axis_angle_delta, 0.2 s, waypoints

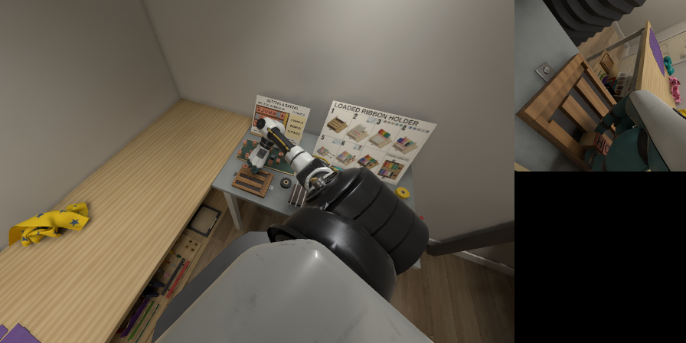R 402 -389 39, 29 15 -94, -40 92 2, 12, tips 16 28 124, 16 65 125, 7 45 63, -10 43 56, -22 42 51. Base. Head -44 55. Camera 43 -56 737, 41 -39 -82, -70 -71 0

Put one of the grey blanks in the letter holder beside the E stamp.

position: 0.0 0.0 0.4; rotation: -1.00 0.02 0.03 0.3; gripper: 1.2; thumb: 0.0 0.0 0.0; index: -0.1 0.1 0.0; middle: 0.0 -0.1 0.6; ring: 0.0 -0.2 0.4; little: 0.0 -0.2 0.5
base: 0.0 0.0 0.0
head: 0.2 0.0
